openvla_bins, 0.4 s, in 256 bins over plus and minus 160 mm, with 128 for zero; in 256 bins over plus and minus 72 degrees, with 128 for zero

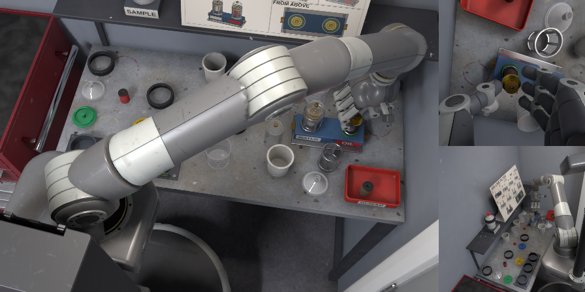R 361 -81 1233, -5 45 89, -99 8 -9, 33, tips 0 -28 175, 30 24 177, 0 28 178, -30 24 177. Base. Camera 1199, -1 -44 -90

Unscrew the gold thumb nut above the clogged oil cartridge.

128 129 128 129 160 193 56 128 128 128 128 128 129 128 128 128 128 129 129 128 128 128
